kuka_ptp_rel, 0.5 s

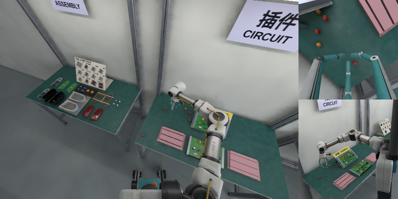R joints 94 32 -108 74 97 -75 -49, 703 -237 877, 0 0 -100, 0 100 0, 22, tips 0 -17 199, 15 9 200, -15 8 200. Torso joints 365. Base. Camera 80 -8 1880, 58 1 -81, 0 -100 0

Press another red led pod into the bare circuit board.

PTP_REL {A1 -0.02, A2 0.20, A3 0.02, A4 0.06, A5 0.02, A6 0.07, A7 -0.15}
GRIP(22.4)
SET_base({forward 15.0, left 3.8, turn_left 6.61})
